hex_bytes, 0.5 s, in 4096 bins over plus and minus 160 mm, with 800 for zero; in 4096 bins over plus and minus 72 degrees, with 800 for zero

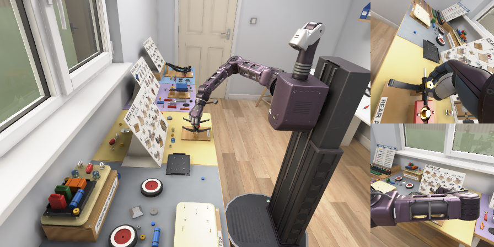R 85 642 1083, 0 100 0, -52 0 -86, 13, tips 12 25 104, 20 51 105, 5 51 105, -8 34 49, -18 34 44. Base. Camera 734, 2 50 86, 100 -3 0

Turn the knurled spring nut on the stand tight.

7FB7FC80980780E7F8C6F7E172983680E87381B8008598128008008007F97FC7F4800800800
